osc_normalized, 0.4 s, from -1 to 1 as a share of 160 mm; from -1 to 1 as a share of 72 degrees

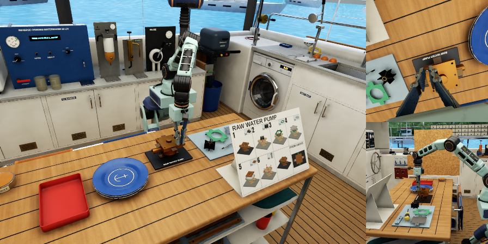R 580 -217 114, 1 0 -100, -2 -100 0, 13. Base. Camera 1385 -662 745, -75 43 -50, 47 88 5

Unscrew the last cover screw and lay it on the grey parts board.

[0.001, 0.001, -0.005, 0.002, -0.001, -0.360, 0.82, 0.000, 0.000, 0.000]
